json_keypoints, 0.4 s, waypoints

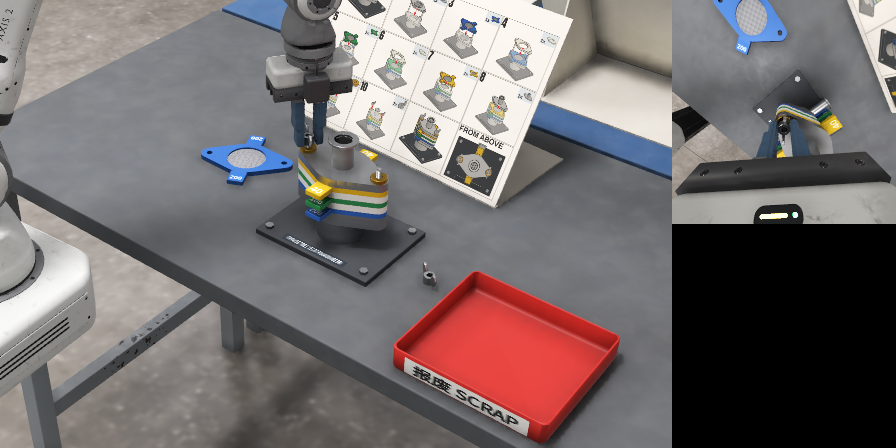R 463 -245 148, 0 0 -100, 78 -62 0, 16. Base. Camera -645 -1010 978, 68 44 -59, 56 -83 2
{"arm": {"points": [462.6, -245.2, 268.0, 448.4, -233.8, 148.0, 477.0, -256.4, 148.0]}, "base": [0.0, 0.0, 0.000]}

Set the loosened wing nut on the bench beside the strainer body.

{"arm": {"points": [462.8, -245.3, 268.7, 454.8, -239.0, 148.7, 470.8, -251.2, 148.7]}, "base": [0.1, 0.0, 0.000]}
